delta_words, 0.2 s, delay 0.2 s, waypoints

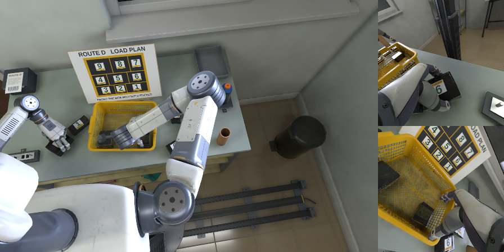R -201 942 324, 19 98 -10, -6 11 99, 94, tips 15 -8 124, 24 101 126, 6 101 125, -10 40 66, -22 40 59. L -599 1007 290, -15 95 -29, -87 1 49, 70, tips 14 -4 124, 24 -88 125, 6 -89 125, -10 -43 56, -22 -41 51. Base. Camera 1052, 1 93 36, 100 -1 0

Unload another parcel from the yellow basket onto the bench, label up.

R left 1 up 1 tipaway 0 close 1t500499500i500500500m500500500r500500500l500500499 L right 1 down 14 tipright 1 close 14t503471498i499515499m500512498r500500500l501501501 B500500500
